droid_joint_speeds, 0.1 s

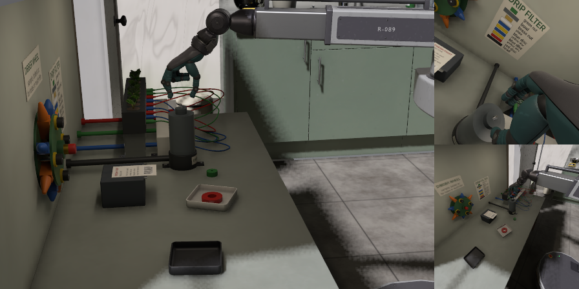R joints 15 92 169 3 -55 -4, 789 -171 1024, 0 1 -100, 98 -20 0, 48, tips 15 16 122, 24 79 123, 6 79 123, -8 31 78, -18 33 70. Torso joints 705. Camera 906 1580 1486, -12 -94 -33, -99 13 -2

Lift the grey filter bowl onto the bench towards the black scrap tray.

[-0.02, -0.14, 0.004, -0.15, 0.13, 0.21, 0.49, 0.000, 0.000, 0.000, 0.000, 0.000, 0.000, 0.000, 0.000, 0.000, 0.000, 0.000, 0.000, 0.000, 0.000, 0.000, 0.000]
